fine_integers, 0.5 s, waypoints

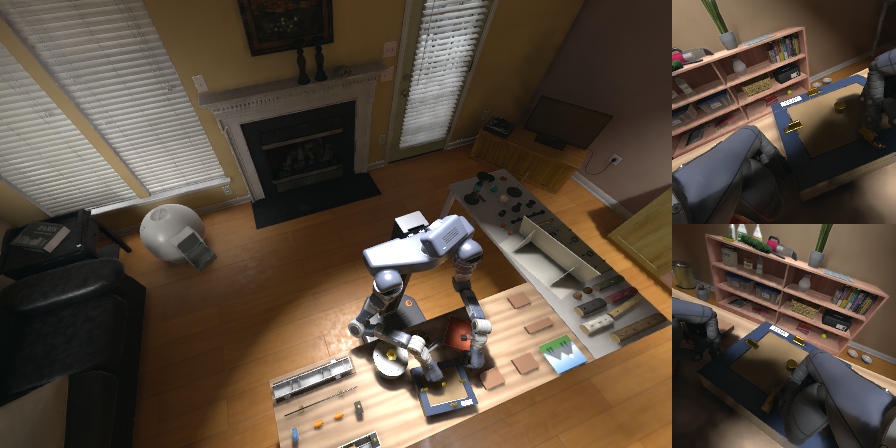R 439 -76 67, 0 37 -93, 100 0 0, 0, tips 21 43 80, 18 45 123, 6 43 75, -10 41 66, -22 39 60. L 459 70 44, -5 -36 -93, -99 14 0, 0, tips 21 -44 80, 17 -50 125, 6 -43 74, -10 -40 66, -22 -38 60. Base. Camera 504 -576 1587, -58 19 -79, 35 93 -3
43905,-7554,6702,-20133,-20127,-3850,0,2136,4346,8048,1773,4456,12335,597,4337,7454,-970,4060,6647,-2248,3915,5953,45927,6968,4414,18652,-21403,3565,0,2090,-4426,8048,1670,-5041,12533,650,-4321,7449,-976,-3975,6629,-2223,-3828,5996,0,0,0

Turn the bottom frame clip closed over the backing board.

43589,-8289,7882,-19833,-20118,-4048,0,2137,4394,8054,1545,5512,12645,575,4324,7438,-968,4061,6638,-2246,3916,5945,45906,7313,6646,18252,-21396,3698,0,2142,-4434,8041,1769,-4451,12336,629,-4352,7502,-978,-3975,6619,-2209,-3839,6039,1,-9,-3
